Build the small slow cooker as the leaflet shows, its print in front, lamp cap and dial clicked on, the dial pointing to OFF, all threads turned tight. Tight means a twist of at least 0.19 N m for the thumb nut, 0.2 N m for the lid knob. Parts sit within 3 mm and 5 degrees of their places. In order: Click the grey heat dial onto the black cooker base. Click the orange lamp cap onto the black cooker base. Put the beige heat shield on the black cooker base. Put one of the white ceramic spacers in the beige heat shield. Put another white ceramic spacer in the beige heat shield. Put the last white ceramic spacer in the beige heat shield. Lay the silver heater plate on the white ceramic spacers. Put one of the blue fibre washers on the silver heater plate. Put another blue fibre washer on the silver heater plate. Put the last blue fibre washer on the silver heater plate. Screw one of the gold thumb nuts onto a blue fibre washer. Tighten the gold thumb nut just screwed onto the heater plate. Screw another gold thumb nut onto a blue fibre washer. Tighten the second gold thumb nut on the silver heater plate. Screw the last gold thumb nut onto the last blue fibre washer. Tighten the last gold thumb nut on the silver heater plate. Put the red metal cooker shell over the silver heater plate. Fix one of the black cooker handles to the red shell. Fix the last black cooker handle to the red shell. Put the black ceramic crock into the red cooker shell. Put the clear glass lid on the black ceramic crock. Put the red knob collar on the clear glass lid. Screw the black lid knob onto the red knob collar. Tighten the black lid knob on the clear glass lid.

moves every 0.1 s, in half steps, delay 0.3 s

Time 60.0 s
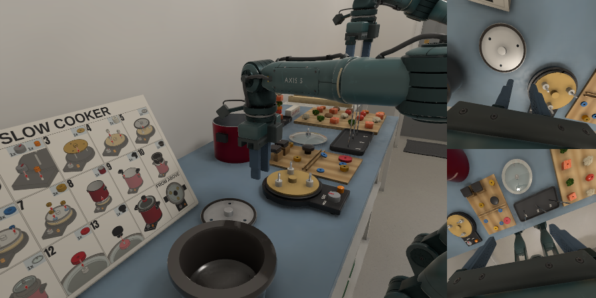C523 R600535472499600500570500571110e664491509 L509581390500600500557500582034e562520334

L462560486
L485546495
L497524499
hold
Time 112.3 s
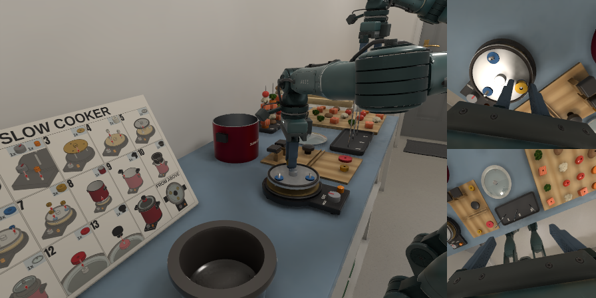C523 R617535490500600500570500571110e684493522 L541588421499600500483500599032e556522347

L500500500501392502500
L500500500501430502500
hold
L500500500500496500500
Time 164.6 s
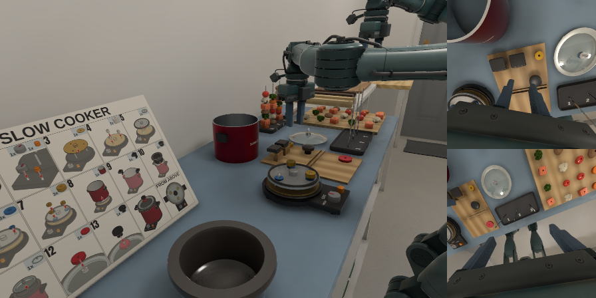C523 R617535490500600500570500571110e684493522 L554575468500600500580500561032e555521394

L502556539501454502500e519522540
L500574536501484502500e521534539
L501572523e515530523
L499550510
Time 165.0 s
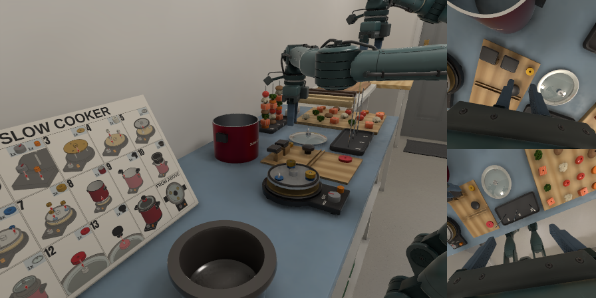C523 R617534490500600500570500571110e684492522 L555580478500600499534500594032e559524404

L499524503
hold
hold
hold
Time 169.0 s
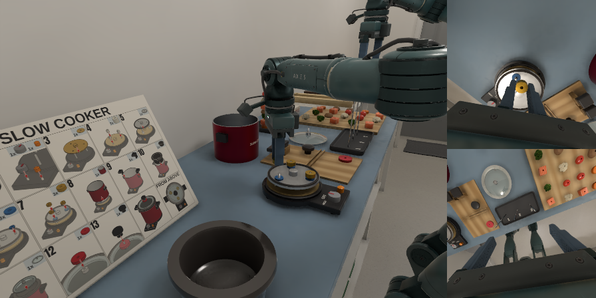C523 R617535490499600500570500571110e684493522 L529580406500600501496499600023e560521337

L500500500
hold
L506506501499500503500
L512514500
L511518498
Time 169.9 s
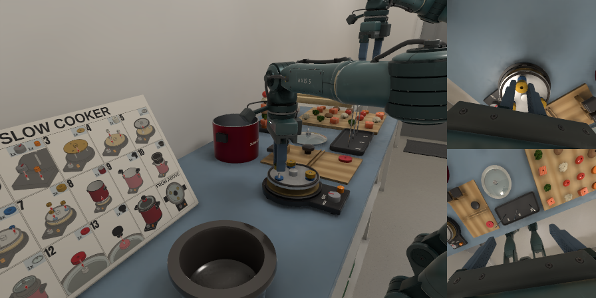C523 R617535490500600500570500571110e684493522 L530583405499600500496500600023e561522336

L500516500
L500510500
L500504500
hold
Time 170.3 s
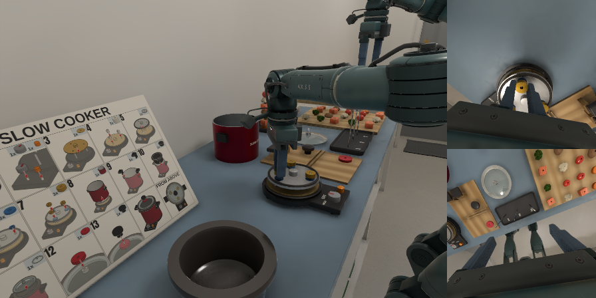C523 R617535490500600500570500571110e684493522 L530587405499600500496500600023e561522336

hold
L500504500498548501500
L500504500498598501500
L500504500499620498500
L500504500499622498500
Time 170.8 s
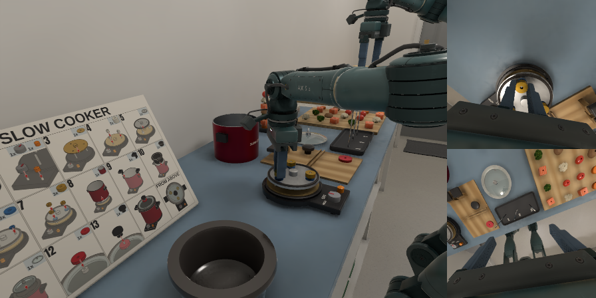C523 R617535490499600500570500571110e684493522 L530587405498600500518500598022e561523336

L500504500497622499500e498494501
L500504500497618499500
L500504500497616499500
L500504500497614499500
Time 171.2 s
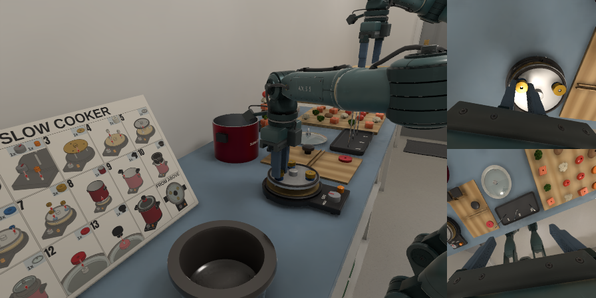C523 R617535490499600500570500571110e684493522 L530587405498600501581501558022e561522336

L500504500497614499500
L500504500497616499500
L500504500498616501500
L501504502498616501500e498494501
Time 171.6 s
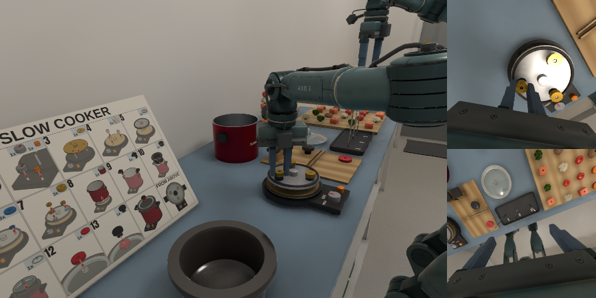C523 R617535490500600500570500571110e684493522 L530587405499600501595501470022e561522336

L501504502497616499500
L501506502497616499500
L502506499499616498500
L502506499499614498500
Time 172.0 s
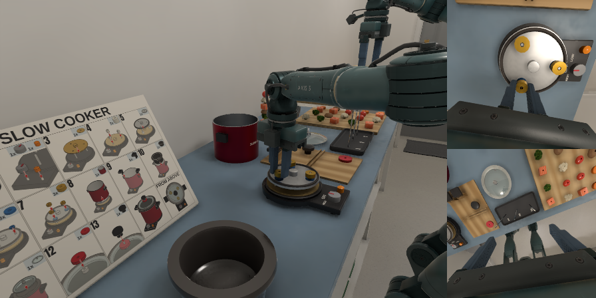C523 R617535490499600500570500571110e684493522 L530587405498600500551501414022e561522336

L502506499497614499500
L502506499497614499500
L502506499496616498500
L502506499496608498500e496492505
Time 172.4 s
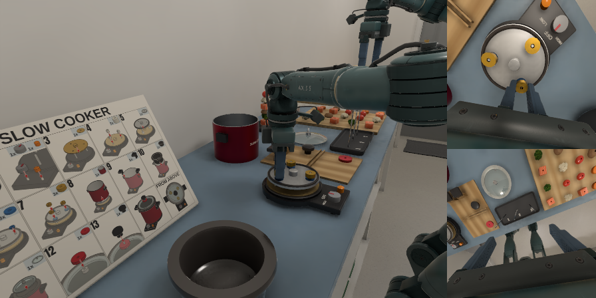C523 R617535490499600500570500571110e684493522 L530587405498600501472500404022e561522336

L502504499497570499500
hold
hold
hold
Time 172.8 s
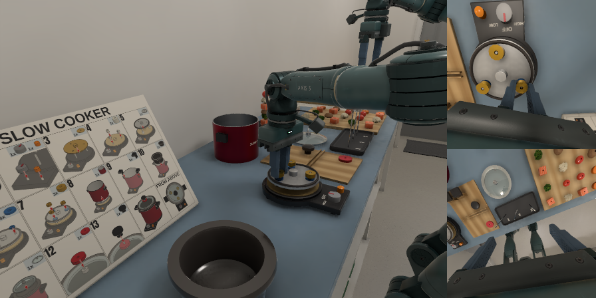C523 R617535490499600500570500571110e684492522 L530587405498600501416499446022e561521336

L502504499497502499510
L502502499497502499509
hold
L500498500501492502500
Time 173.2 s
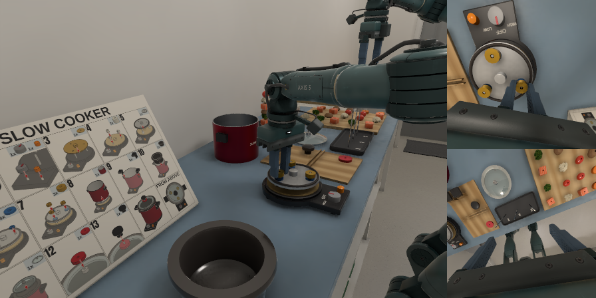C523 R617535490500600500570500571110e684493522 L530587405499600501415499447028e561521336

L500498500501452502500
L499500498500410500500
L500500500500388500500
L500500500501384502500
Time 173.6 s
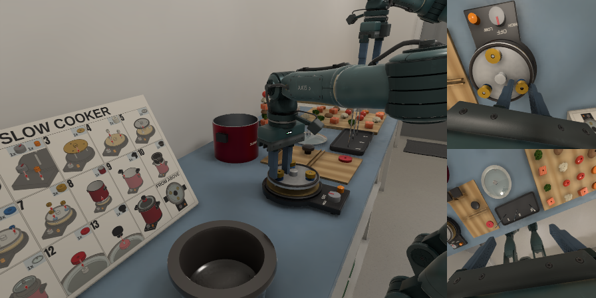C523 R617535490500600500570500571110e684493522 L530587405498600500423499436031e561521336

L500500500501384502500
L500500500503384501500
L498500501503384501500
L500500500500384500500
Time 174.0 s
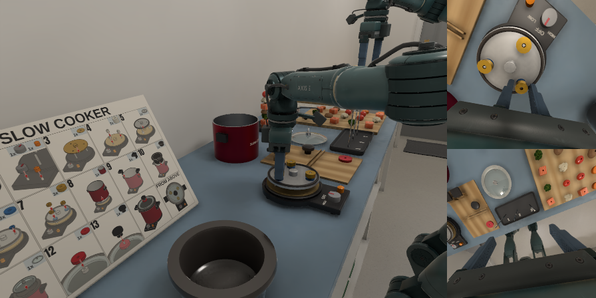C523 R617535490500600500570500571110e684493522 L530587405498600500495500400031e561522336

L500500500500384500500e498496501
L500500500501384502500
L500498500501384502500
L500500500501384502500
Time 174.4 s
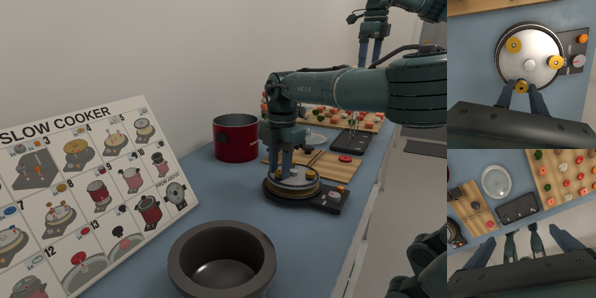C523 R617535490500600500570500571110e684493522 L530587405499600500578501438031e561522336

L500500500503384501500
L500500500503384501500
L500500500502384499500e498494501
L501500502500384500500
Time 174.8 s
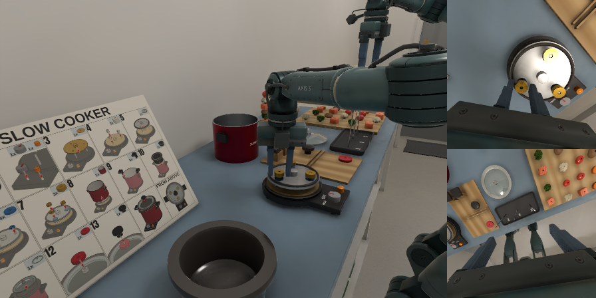C523 R617535490500600500570500571110e684493522 L530587405498600500600502507031e561523336

L501498502501384502500
L500500500501384502500
L499500498503382501500
L500500500503382501500
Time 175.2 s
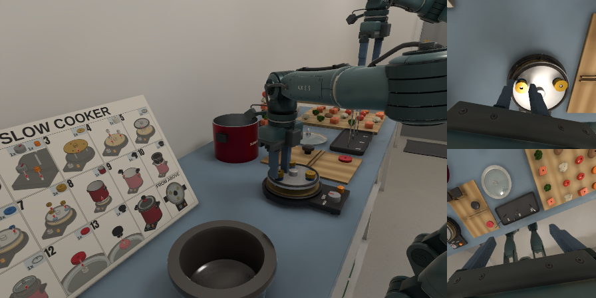C523 R617535490500600500570500571110e684493522 L531587405498600500562501579031e561522336

L500500500501384502500
L500500500500384500500
L500500500502384499500e498494501
L500500500503384501500
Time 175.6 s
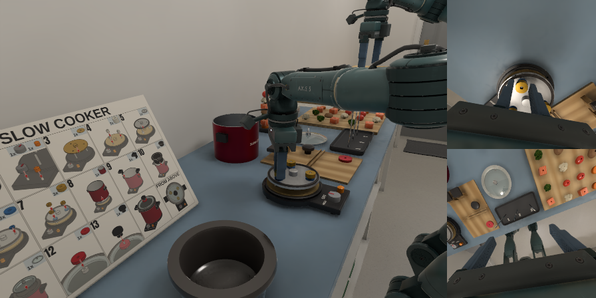C523 R617535490500600500570500571110e684493522 L530587405498600500481499598031e561523336

L500500500501384502500
L500500500501392502500
L500500500500430500500
L500500500500472500500
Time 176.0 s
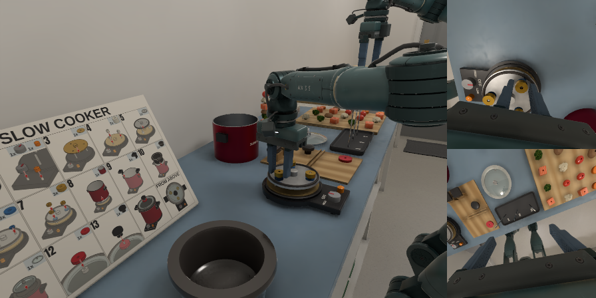C523 R617535490500600500570500571110e684493522 L530587405498600500414499551031e561522336

hold
hold
L500500500500502500488
hold
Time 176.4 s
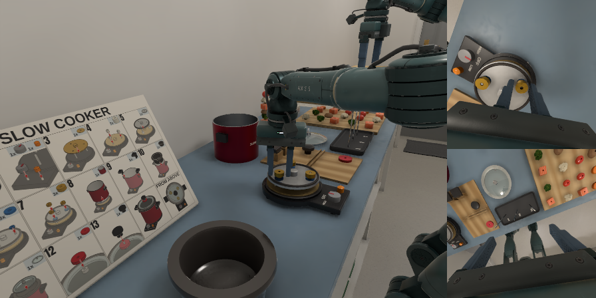C523 R617535490500600500570500571110e684493522 L530587405498600500402498522031e561523336

hold
hold
L500500500500508500500
L500500500500548500495
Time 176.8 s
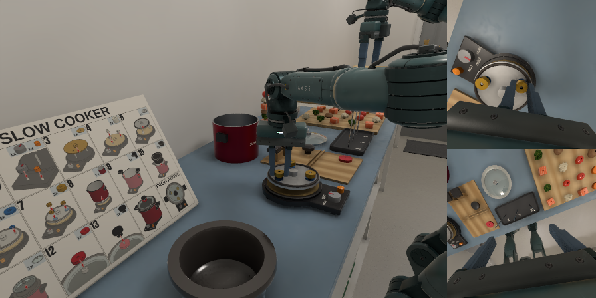C523 R617535490500600500570500571110e684493522 L530587405498600500403498523023e561523336

L500500500500594500500
L500500500499618498500
L500500500499622498500
L500500500497620499500e498494501
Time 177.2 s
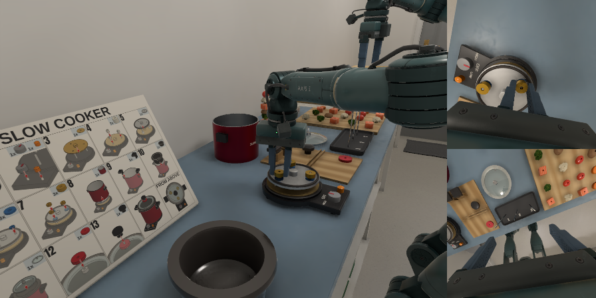C523 R617535490500600500570500571110e684493522 L530587405498600500416498554023e561523336

L500500500497616499500
L500500500497616499500
L500500500497616499500
L500500500497616499500
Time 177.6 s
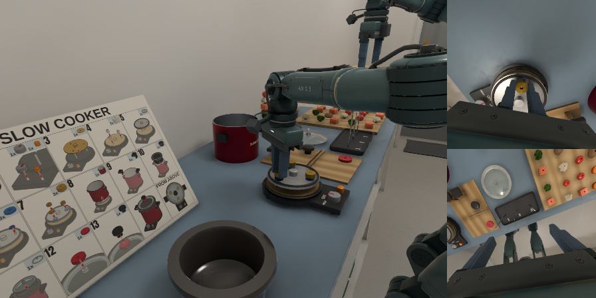C523 R617535490500600500570500571110e684493522 L530587405498600501487499599023e561522336

L500500500497616499500
L500500500497616499500e498494501
L500500500497616499500
L500500500497616499500
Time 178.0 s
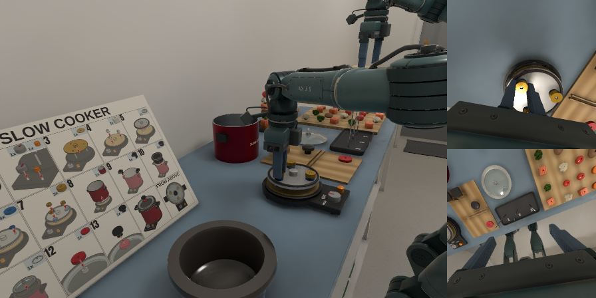C523 R617535490500600500570500571110e684493522 L530587405498600501565500576023e561523336

L500500500497614499500
L500500500498616501500
L500500500498616501500
L500500500497616499500
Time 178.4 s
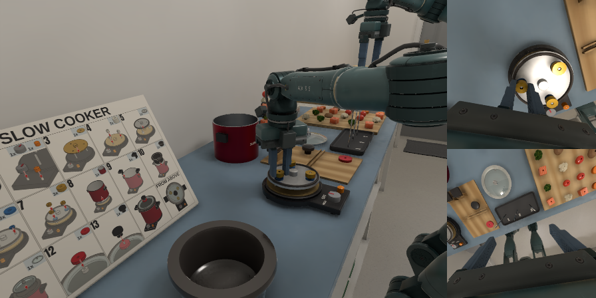C523 R617535490500600500570500571110e684493522 L530587405499600501600501502023e561522336

L500500500497616499500e498494501
L500500500497616499500
L500500500499614498500
L500500500499616498500
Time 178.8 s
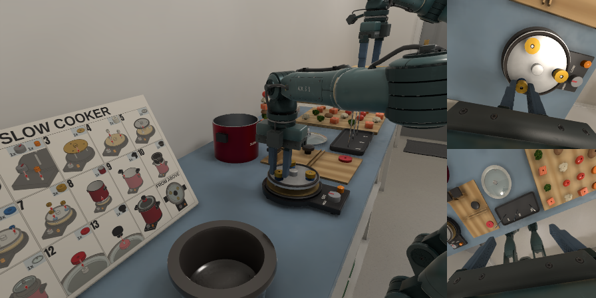C523 R617535490500600500570500571110e684493522 L530587405498600500560501420023e561522336

L500500500497616499500
L500500500497616499500
L500500500497614499500
L500500500497614499500e498494501
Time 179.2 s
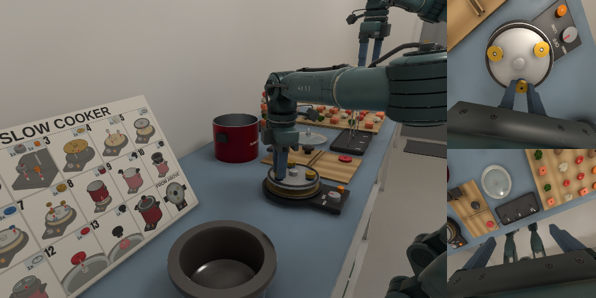C523 R617535490500600500570500571110e684493522 L530587405498600501491500400023e561522336

L500500500497608499500
L500500500500570500500
L500500500500528500500
hold
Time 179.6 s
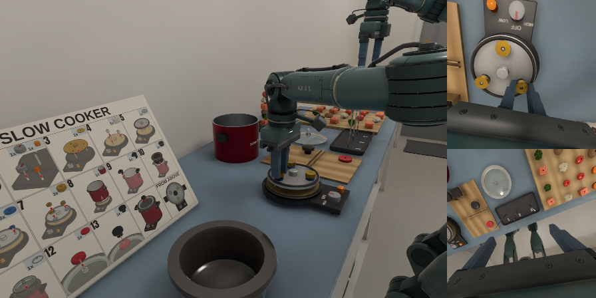C523 R617535490500600500570500571110e684493522 L530587405499600500417499444023e561522336

hold
L500500500500500500510
L500500500500500500509
hold
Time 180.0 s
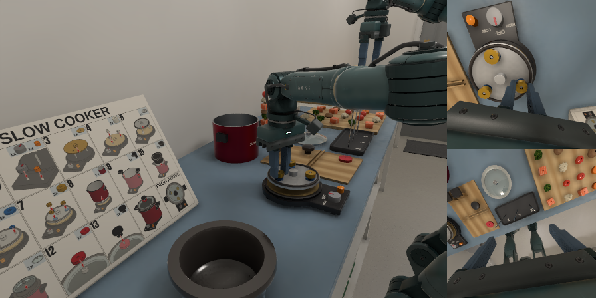C523 R617535490500600500570500571110e684493522 L530587405498600501414499448023e561522336

hold
L502500499500492500500
L500500500500452500500
L500500500500410500500
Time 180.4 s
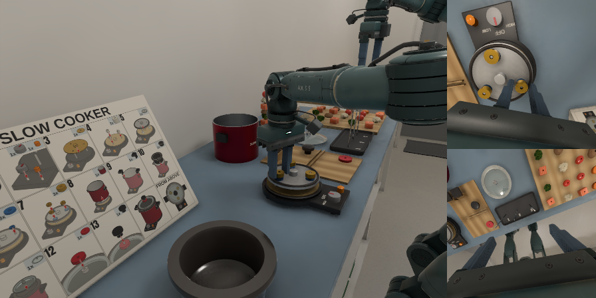C523 R617535490500600500570500571110e684493522 L530587405498600501414499448032e561522336

L500500500501388502500
L500500500501384502500
L500500500501384502500e498496501
L500500500503384501500
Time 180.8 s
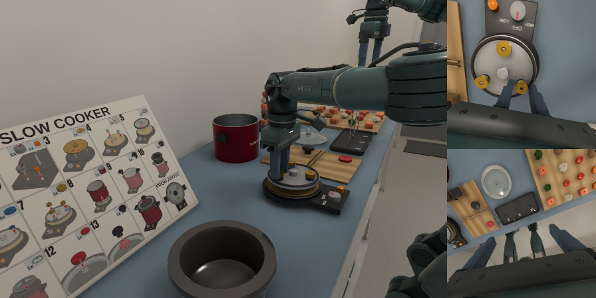C523 R617535490500600500570500571110e684493522 L530587405498600500453499412032e561522336

L500500500503384501500
L500500500500384500500
L500500500500384500500
L500500500503384501500
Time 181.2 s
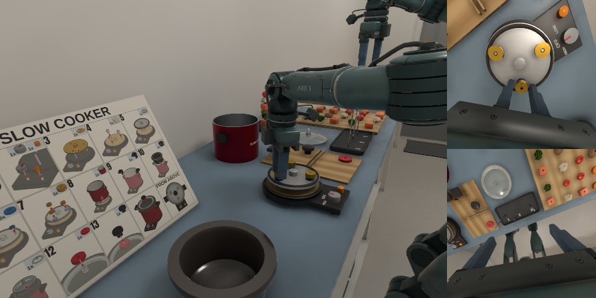C523 R617535490500600500570500571110e684493522 L530587405498600501535501406032e561522336

L500500500503384501500
L500500500500384500500e498494501
L500500500500384500500
L500500500501384502500
